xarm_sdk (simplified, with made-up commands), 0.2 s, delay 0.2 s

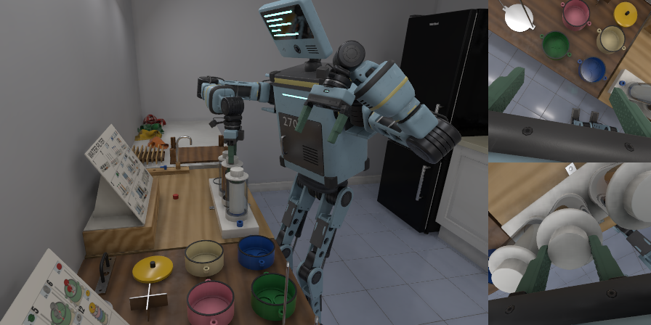R 377 -65 249, 0 1 -100, -65 -76 -1, 49. L 396 392 456, 44 -1 -90, 0 -100 1, 110. Base. Camera 984 965 654, -51 -79 -33, -84 54 1
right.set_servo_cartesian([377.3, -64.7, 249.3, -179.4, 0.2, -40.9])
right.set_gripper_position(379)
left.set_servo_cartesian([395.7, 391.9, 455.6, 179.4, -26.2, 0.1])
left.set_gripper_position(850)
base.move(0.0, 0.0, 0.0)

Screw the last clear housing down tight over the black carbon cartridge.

right.set_servo_cartesian([377.2, -64.7, 249.3, -179.4, 0.2, -57.8])
right.set_gripper_position(332)
left.set_servo_cartesian([395.5, 391.8, 455.7, 179.4, -26.2, 0.1])
base.move(-0.1, 0.0, 0.0)
